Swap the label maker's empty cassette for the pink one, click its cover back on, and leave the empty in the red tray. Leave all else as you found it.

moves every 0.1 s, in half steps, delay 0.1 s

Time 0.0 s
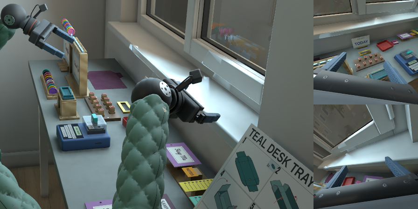C521 R530603533560529575564538433110e479633376 L424609666588546496485521404110e289674681

R499498499 L497498500
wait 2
Re502502504 L499498499e501500496
Le498498493
hold
Re497498503 Le497498489
Re496494502 Le494496486
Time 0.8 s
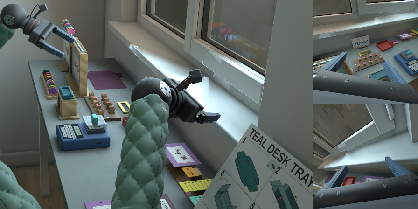C521 R530603533560529575564538433110e478631376 L424609666588546496485521404110e289673679

Re494490500 Le492494485
Re494494500 Le492496485
Re494492500 Le494492483
R497500500e493490502 Le492492482
Re493490502 Le491490480
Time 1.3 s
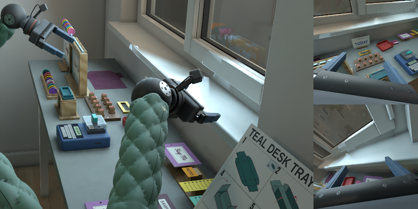C521 R530603533560529575564538433110e476627375 L424609666589546496485521404110e286671674

Re492488500 L497500500e491488478
Re490488502 Le489488476
Re490488502 Le488486475
R499498499e489488500 Le489484473
Re487486502 Le488482472
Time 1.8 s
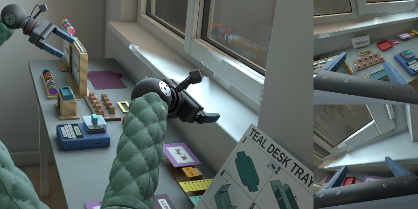C521 R530603533560529575564538434110e473622374 L424609666589546496485521404110e282667667

Re487486502 Le488482472
Re487488502 Le488480472
Re486488503 Le489480473
Re486486503 Le489478473
Re486486503 Le489478473
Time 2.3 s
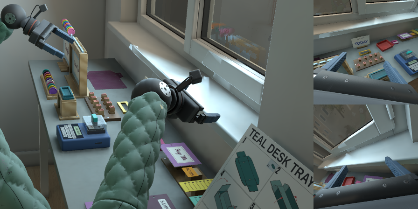C521 R530603533560529575564538434110e468617373 L424609666589546496485522404110e278662658

Re487488505 Le489478473
Re487488505 Le491476475
Re487488505 Le491476475
Re485488505 Le491474475
Re485488505 Le491472475
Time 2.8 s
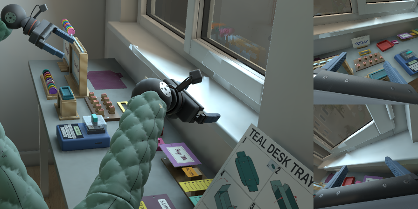C521 R530603533560529575564538434110e464613374 L424609666588546496485521404110e274655651

Re485486505 Le491472475
Re485486505 Le492472476
Re486486506 Le492472476
Re485484505 Le492470476
Re483486506 Le492470476
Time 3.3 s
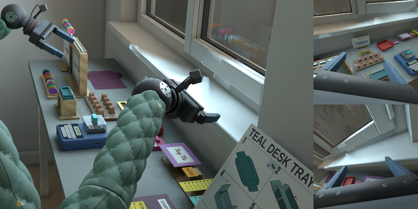C521 R530603533560529575564538433110e459608374 L424609666588547496485522404110e270647643

Re485486508 Le492470479
Re486484506 Le494468480
R499496499e486484506 Le494470480
Re485484508 L499496501e497470480
Re485484508 Le497468480
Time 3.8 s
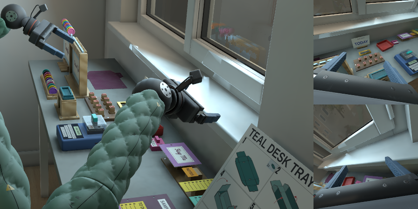C521 R530603533560529575564538433110e454603375 L424609666588546496484521404110e267639637

Re486484509 Le495470482
Re490488507 Le497476486
Re492490506 Le498480490
R497496500e495490506 L499496499e500482492
Re495490506 Le500484492
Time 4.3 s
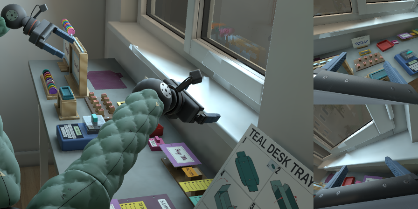C521 R530603533560529575564538434110e450599376 L424609666588546496485522404110e265632632

Re496492504 Le500486494
hold
Re499496504 Le501490499
R497494500
hold
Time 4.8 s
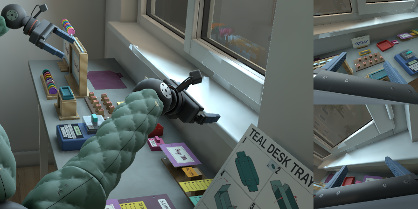C521 R530603533560529575564538433110e448597377 L424609666588546496485522404110e264628631

hold
hold
hold
R486500509497494500500 L502500486499500501500
R471504522493488502460 L509504470497502503500
R450508538486478503460 L517510447497504506500
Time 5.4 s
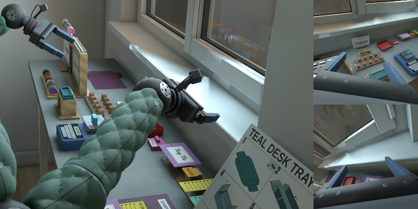C521 R528604535558531576566537435110e451594376 L425609664588547496484521403110e265629630

R432514552480470503460e574436509 L523516429496506510500
R425516556479466502460e570450522 L529516420495506511500
R422514556479464502471e569460529 L529516417495506511500
R420512556476464502500e572470540 L527514416495506511500
R415512561476462499500e568484553 L529514411496506513500
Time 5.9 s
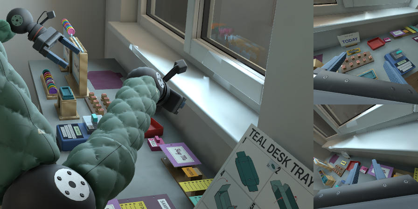C521 R511608549534546582582528450038e470583382 L432614644583555489478515404110e275635627

R413512563476460499500e563500565 L531516409496508513500
R407514566474458498500 L533522404495508514500
R397518574470454494500 L535528393493508516500e573536472
R396524575471452490500 L536538394493508516500e570536464
R397528574473452488500 L534548400495508514500e563532463
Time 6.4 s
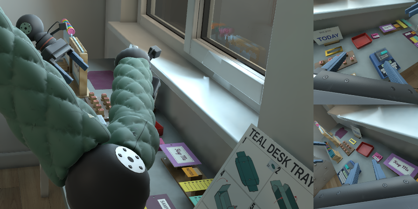C521 R486613568505566575597516480038e486588404 L442621616574565482470507405110e291643620

R413528561477458489500 L525544421496508513500e547524470
R436526544481468491500 L514536450497506509500
R446526537484472491500 L509530462497504506500
R447528536486474492500e542486575 L506530467497504506500
R453532533488476492500e563448573 L505526477499502504500
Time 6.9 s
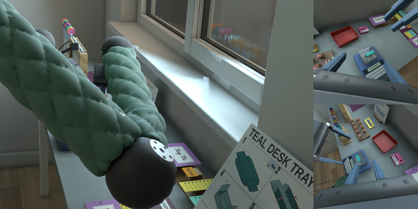C521 R466622582488579560599506512038e495593429 L448633599566571476464501407110e298647613

R457536531490476490500e570428577 L504522484499502504500
R464536527488480492500e562432572 L502518489
R474530519491484495500e544442561 L500510497
R479524511496488496500e530458544 L497506500
R490516502e513482521
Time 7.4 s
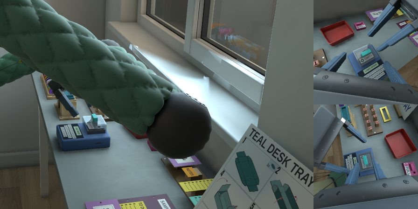C521 R457632590484585550595500530038e510577445 L449639596563573475463500407110e298648611

R496506499e503496508
R499500499e499500507
Re499502504 L499498499
hold
R499496501499500499500
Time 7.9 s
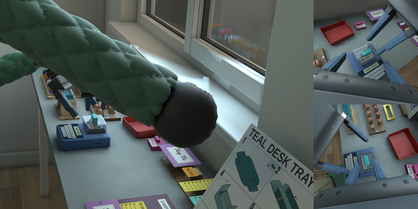C521 R457634590484586549595500531038e510577446 L449639595564573475463500407110e298648611

hold
R497498500
hold
hold
R496496499 L497496500
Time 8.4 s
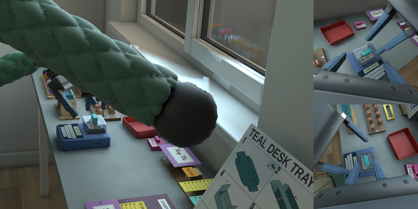C521 R457634590484586549595500531038e510576446 L449639595564573475463500407110e298648611

L496494499
hold
R497496500 L497498500
hold
hold
R497502503e503496508 L503502500
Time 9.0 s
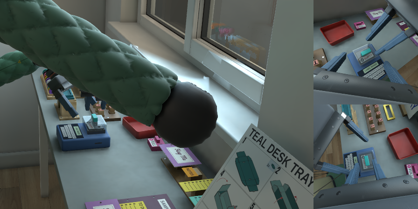C521 R457634590484586549595500531038e510576446 L449638595564573475463500407110e298648611

R496508507e507490513 L508510497
R496516510e512482522 L511520494
R495522511e516476526 L514530494
R496524513e516474529 L514538494
R495526511e515476528 L511538494
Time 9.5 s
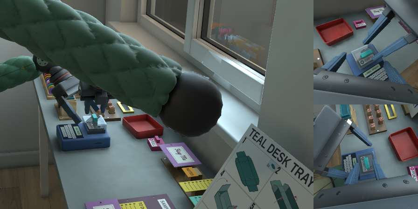C521 R456639592484586549595500531038e513572452 L453645594563573475463500407110e299649609

R496522507e512478525 L506536497
R497514503500500500500e510482518 L500528500
R497508500e509482514 L497520500
R497504500e507484513 L499514499
Re505488510 L499512499
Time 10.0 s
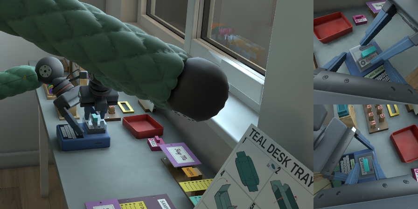C521 R456644593484586549595500531038e516566456 L454652594564572475463500407110e298649607

L499516499
hold
hold
R500498500500500500462
hold
hold
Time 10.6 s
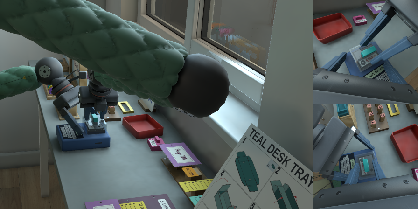C521 R456644593484586549595500531038e516566456 L454652594565572474463500407110e297649607

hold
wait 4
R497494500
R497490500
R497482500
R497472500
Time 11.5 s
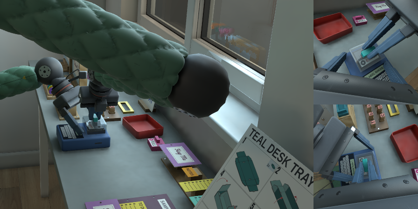C521 R456644594484586549595500531013e516565456 L454652594565572474463500407110e297649607

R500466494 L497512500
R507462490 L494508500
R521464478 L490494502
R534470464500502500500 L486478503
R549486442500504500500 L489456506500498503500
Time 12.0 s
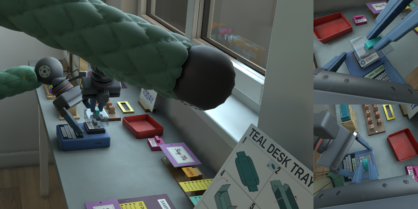C521 R459635590484586549595500531013e518558449 L453651594564573474463500407110e297648608

R557502422500504500500 L496442504501494501460
R544516412e486468410 L518442501502488504460
R523522409e489456424 L542450499502482507460
R486524416e488472440 L572462496502476507465e616524458
R457524426500498500500 L590474494503470508500
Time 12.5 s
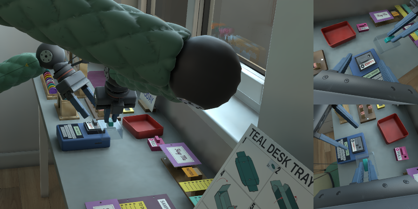C521 R470638567485586550596500529013e514549426 L459638595563575483474500403070e314652604

R449520452500496500500 L583488493503474508500e613504499
R453514475 L569494494500478506500e586474598
R454514484 L559500498500480506500e577448658
R459512488500498500500 L561506500500480506500e588434660
R469512490e503500508 L565514495499478507500e597430633
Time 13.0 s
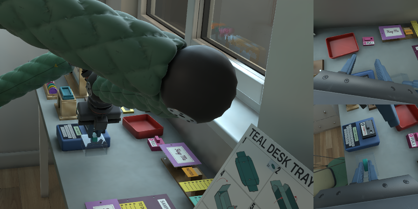C521 R457643557484586549595500531013e510554421 L481636592560580498497500400054e340644627

R477510492500498500500e510490518 L566518494499478507500e602434599
R483508495e509492520 L569520494499478507500e601438571
R489508498e506500514 L566528494497476506500e595446545
R494504500e503502508 L554530496497480506500e576460525
L537528496499486504500e553474511
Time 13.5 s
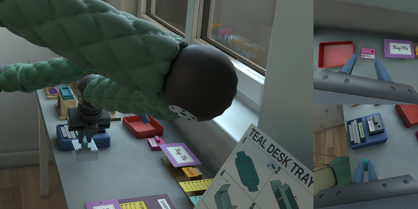C521 R453646556483585549595500532013e511554423 L500643591554584511519500402054e365629644

L516520498e528486505
L503510500500498500500e514492502
L497506500e509494503
Le510488510
hold
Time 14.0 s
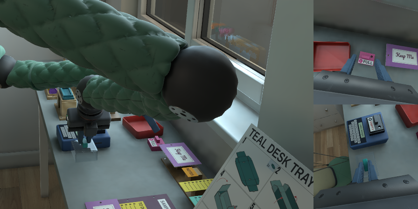C521 R453646556483585549595500532013e511554423 L503648590552584513524500403054e368626646

Le510492507
hold
hold
hold
hold
hold
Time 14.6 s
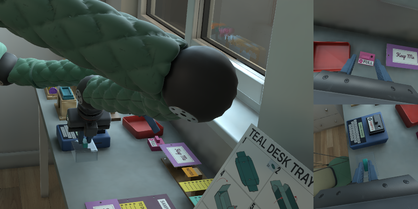C521 R453646556483585549595500532013e511554423 L504648590552584513524500403054e369625647

R496498502
hold
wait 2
R497502500 L501502501
R497506500 L504510501
R499512499 L507516501
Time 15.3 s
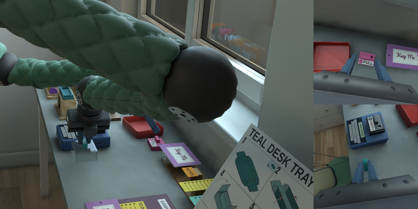C521 R453647556483585549595500532013e511554423 L504649590552584513524500403054e369625647

R499516499499500499500 L508520500
R497516500 L509526503
R497514500 L507526504
R499510499 L504520501499500499500
R499504499 L501514501
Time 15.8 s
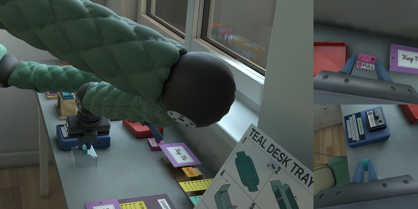C521 R453652556484586549595500532013e511556424 L507656590552584512524500403054e369626645

R497500500 L499506501e508496500
L497502500500500500500e510494504
hold
hold
R497498500500500500523 L499496499500500500460
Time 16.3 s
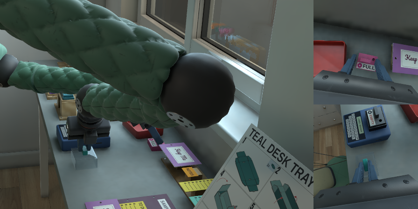C521 R453652556484586549595500532013e511557424 L507658591552585512524500403054e369626646

L497496500500500500460
L497498500500500500460
L499498501500500500460
L497496500500500500470
L497496500
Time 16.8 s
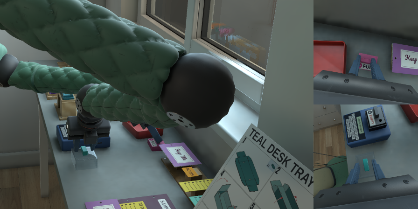C521 R453652556484586549595500532036e511557424 L507658591552585513524500403029e370626646

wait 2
R497488500 L499490501
R497478503 L499480501
R499464510 L502462504500502500500
R501452523 L505444513500506500500
R501446545 L504428528500510500500
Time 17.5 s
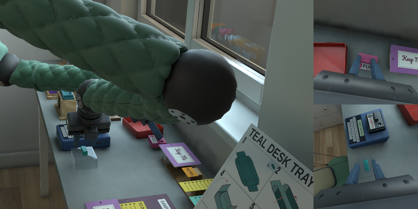C521 R453646557484586549595500532036e513553425 L508652591552585512523500403029e371624648

R502442568501500501500 L500418544499514499500
R504452589 L485428560499518499500
R507462606 L467438576500520500500
R507482600501500499500 L446462584500518500500
R505496588503500500500 L428476588500512500500
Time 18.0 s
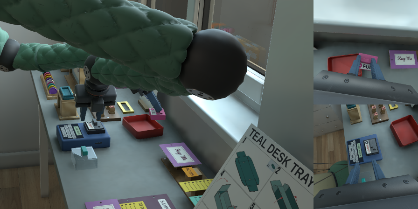C521 R456635580483585549595500532036e520550448 L504634607553584504508500400029e363612665

R503508561 L415484585
R501512537 L412484579
R501510517 L420482565500496500500
R500506503 L432480552499494501500
R500504497 L452482537
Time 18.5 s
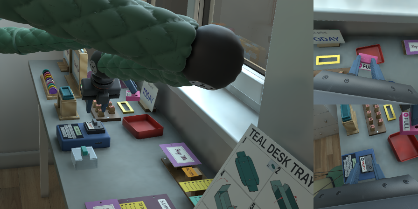C521 R457637592483585550595500532036e520553457 L482630628554584502506499400029e338605679

L468488522501498501500
L485492510
hold
hold
hold
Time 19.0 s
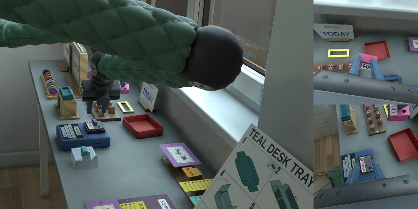C521 R457638592483585550595500532036e520553457 L476628633553585503507500400029e333603681

hold
hold
L500496497
R498498496
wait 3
R499502501
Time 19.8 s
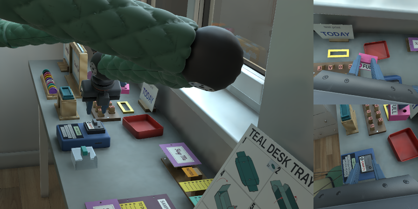C521 R457638592483585550595500532036e520553457 L477628633553585503507500400029e334603681

R496508504
R493516507
R495522509503502500500
R497526509
R497526509
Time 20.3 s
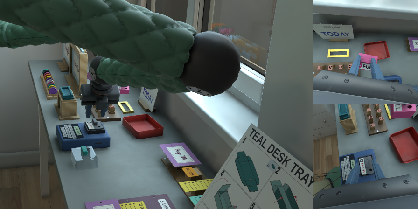C521 R457643594483584551595500531036e519557459 L477628633553585503507500400029e334603681

R496520504
R496514502
R499508499
R499504499
hold
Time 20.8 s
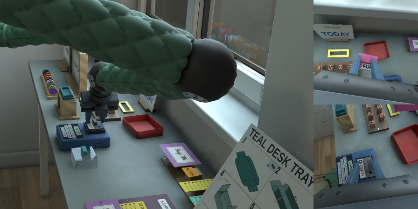C521 R456647595483584551595500531036e519560461 L477628633553585503507500400029e334603681

hold
R499498499500500500464
hold
hold
hold
hold
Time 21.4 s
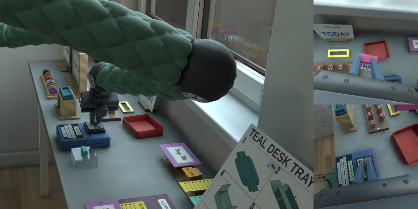C521 R456648595483584551595500531009e519560461 L476628633553585503507500400029e334603681

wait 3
R499492499 L497500500
R499486499 L492504500500498500500
R499476499 L477512503500496500500
R501466499500502500500e503488500 L461520507500494500500
R507452504500506500500 L441524499500488500500
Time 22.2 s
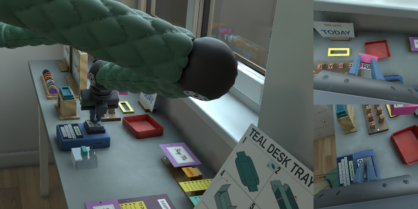C521 R456644595483584551595500531009e519558460 L473630634553585505509500400029e328603681

R514438511500510500500 L429520482500484500500
R529426516500516500500 L424510461500484500500e456512489
R542416526500524500500 L427496437500482500500e473518482
R555410532500528500500 L442484415500484500500
R563410538500532500500 L460476399500488500500
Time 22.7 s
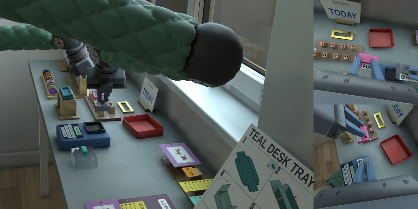C521 R464625600492584553599500515009e521549460 L454633624552585512524499403029e317608677

R571414542501532499500 L477482393501490501500
R572418543501532499500 L487494394501492501500
R568422542500532500500 L494504410500496500500e553536464
R562426539500530500500 L496510428e563486512
R556432537501526499500 L498516449e566454543
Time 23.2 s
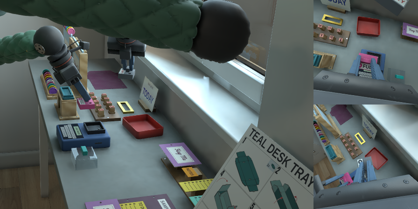C521 R484603612508584553599500485009e524539467 L449632598551585516531500405029e331617669

R552438532501524499500 L500522467e558446546
R539450526500518500500 L499522483499500501500e538454536
R524464515500512500500 L497516494e521466525
R511480505501508499500 L496510499e512478517
L499506499e509486511
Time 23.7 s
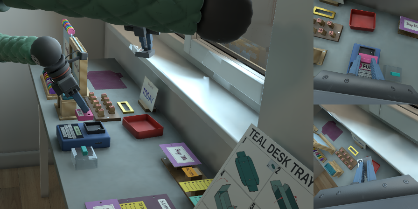C521 R495590619517584551595500468009e524533471 L449637592551585516531500405029e340607677

R499496499 L499504499e507492507
Le504496504
hold
hold
hold
